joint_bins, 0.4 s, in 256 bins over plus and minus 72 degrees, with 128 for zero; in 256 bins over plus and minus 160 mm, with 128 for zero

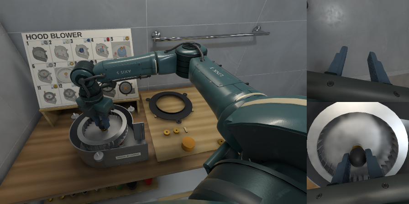R joints 90 32 -95 93 -90 86 -60, 484 -127 916, -1 0 -100, -86 -52 0, 29. L joints -11 30 -89 29 -66 16 -150, -144 375 396, -42 -10 -90, -75 59 29, 41. Torso joints 375. Base. Head -40 40. Camera 95 -54 1313, 59 -49 -64, -64 -77 0

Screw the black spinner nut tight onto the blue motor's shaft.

127 128 127 128 127 127 128 47 128 128 128 128 128 128 128 95 128 128 128 128 128 128
